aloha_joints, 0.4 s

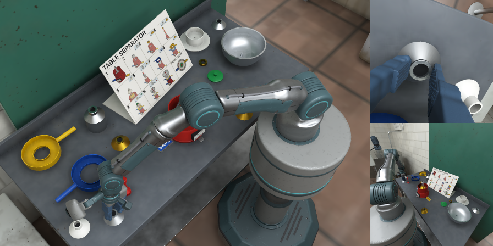R joints -50 66 66 8 37 61, 489 585 34, 6 20 -98, 27 94 21, 32. Torso joints 223. Base. Camera -31 943 1442, 28 -49 -82, -87 -49 0
[-0.879, 1.147, 1.154, 0.132, 0.645, 1.061, 0.36, 0.223, 0.000, 0.000, 0.000]

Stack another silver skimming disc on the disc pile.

[-0.874, 1.132, 1.165, 0.146, 0.649, 1.047, 0.31, 0.223, 0.000, 0.000, 0.000]
